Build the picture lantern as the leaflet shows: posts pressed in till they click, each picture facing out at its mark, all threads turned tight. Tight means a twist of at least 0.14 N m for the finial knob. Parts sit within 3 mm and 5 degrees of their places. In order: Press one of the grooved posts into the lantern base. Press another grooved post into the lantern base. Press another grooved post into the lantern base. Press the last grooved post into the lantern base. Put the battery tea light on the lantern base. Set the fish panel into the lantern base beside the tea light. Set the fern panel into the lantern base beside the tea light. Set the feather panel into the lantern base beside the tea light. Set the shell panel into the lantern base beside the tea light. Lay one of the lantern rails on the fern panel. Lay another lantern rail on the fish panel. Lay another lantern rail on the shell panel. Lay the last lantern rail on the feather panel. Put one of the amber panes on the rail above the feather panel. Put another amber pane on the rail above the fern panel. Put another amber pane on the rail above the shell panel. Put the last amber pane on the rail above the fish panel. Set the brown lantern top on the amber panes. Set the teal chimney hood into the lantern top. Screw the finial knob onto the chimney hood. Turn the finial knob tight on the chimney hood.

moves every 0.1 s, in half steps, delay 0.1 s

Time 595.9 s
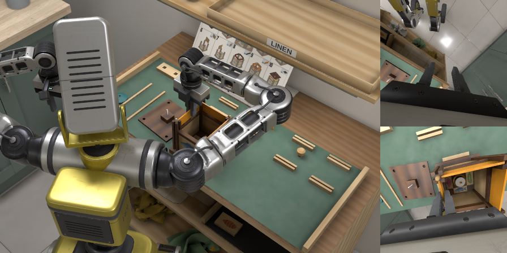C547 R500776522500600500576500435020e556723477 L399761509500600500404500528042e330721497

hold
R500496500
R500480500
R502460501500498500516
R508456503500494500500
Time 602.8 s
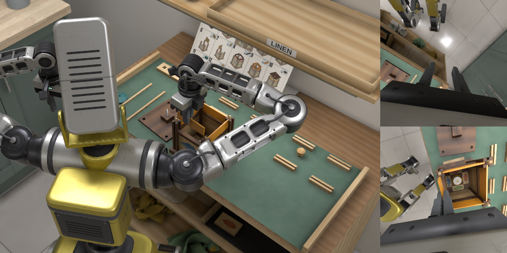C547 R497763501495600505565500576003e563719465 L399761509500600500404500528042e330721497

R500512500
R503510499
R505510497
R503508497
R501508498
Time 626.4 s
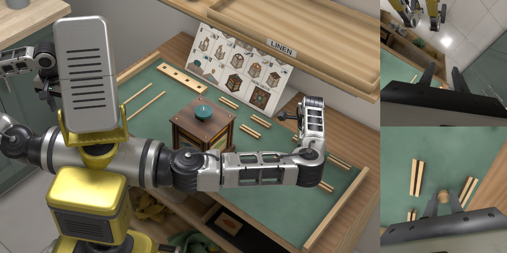C547 R591805505500600500518500598026e572737436 L399761510500600500404500528042e330720497

R439444499500456500500
R417436498500440500500
R401432495500428500500
R396430497500422500500
R397426500499422502500
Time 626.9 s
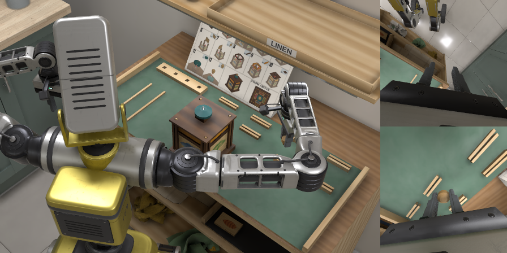C547 R573789504501600501474500597026e572735431 L399761510500600500404500528042e330720497

R399422505497422501500
R401420505497420501500e497472541 Le501500498
R401420507497420501500
R400420509500422500500
R397428512500424500500
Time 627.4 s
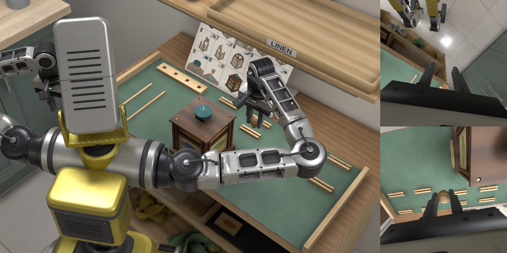C547 R546768505501600500415500553026e572730440 L399761510500600500404500528042e330720496

R394436516499424502500
R396444516497428501500
R401454518499434502500e465456573
R417472515499446502500e469464557
R438488509500460500500
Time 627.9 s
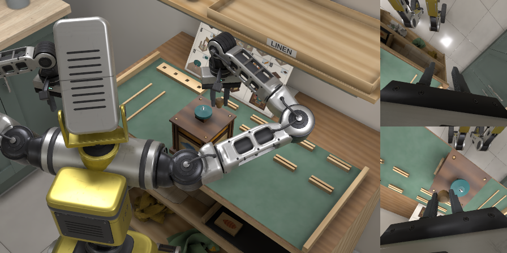C547 R518751509500600500401500487026e565719459 L399761510500600500404500528042e330720496

R464504507500476500500
R482514504499488502500
R494512500
hold
hold
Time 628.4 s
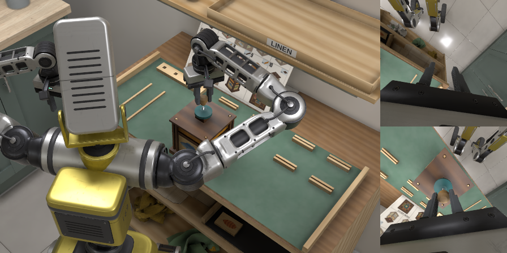C547 R509751510500600499406500466026e562717466 L399761510500600500404500528042e330720496

hold
hold
R502510501
R502520501
R500522500
R500516500
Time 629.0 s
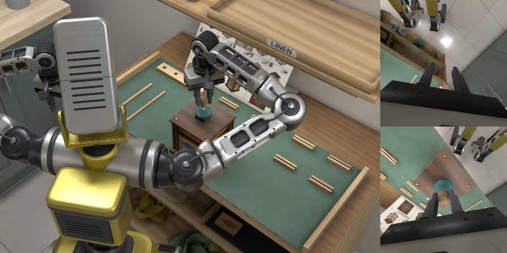C547 R509753510500600500406500466026e562718466 L399761509500600500404500528042e330720496

R500510500
hold
R500502500500500500500
hold
R500502500500508500500
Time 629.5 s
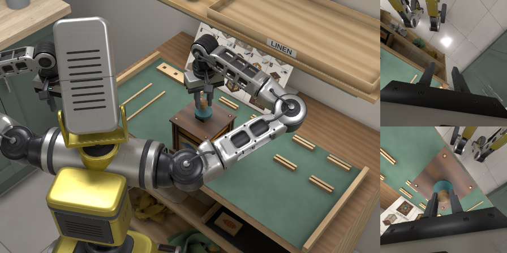C547 R509755510500600500406500466026e562719465 L399761509500600500404500528042e330720496

R500502500500546500500
R500502500500588500500e500488494
R500502500500610500500
R500502500500614500500
R500502500500614500500e497488495
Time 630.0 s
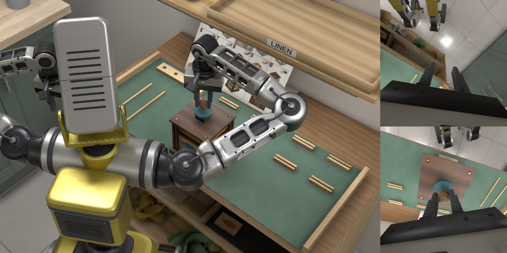C547 R509755510500600500405500530026e562717465 L399761509500600500404500528042e330720496

R500502500500614500500
R499502502500612500500
R499502502500612500500e497486495
R500502500500612500500
R500502500500612500500
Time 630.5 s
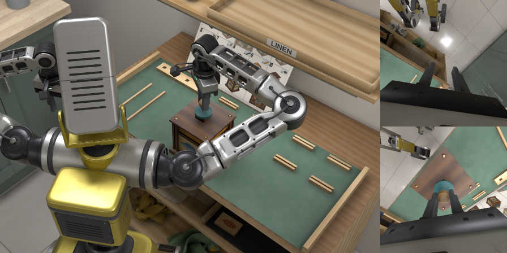C547 R509755510500600500480500598026e562714463 L399761509500600500404500528042e330721496

R500502500500614500500e496484494
R499502502500614500500
R499502502500612500500
R500502500500612500500
R500502500500612500500e496484492
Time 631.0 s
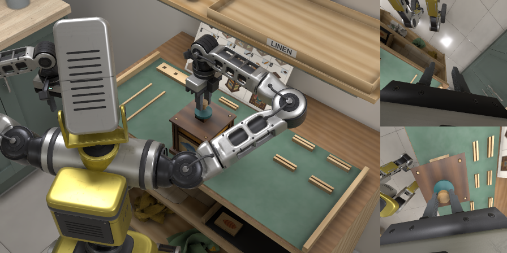C547 R509756510500600500575500566026e561710462 L399761509500600500404500528042e330720496

R500502500500612500500
R502502501500614500500
R502502501500614500500e494482494
R500502500500612500500
R500502500500612500500
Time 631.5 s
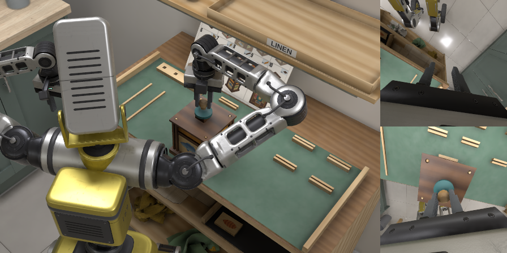C547 R509756510500600500595500467026e560706460 L399761509500600500404500528042e330720496

R500502500500612500500e494484494
R500502500500612500500
R500502500500612500500
R500502500500614500500e492480491
R500502500500614500500
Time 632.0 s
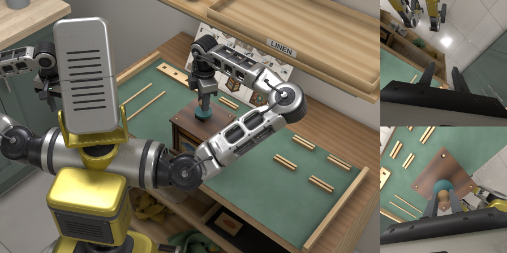C547 R509756510500600500519500402026e559702458 L399761509500600500404500528042e330721496

R500502500500604500500
R500502500500566500500
hold
R500502500500504500500
hold
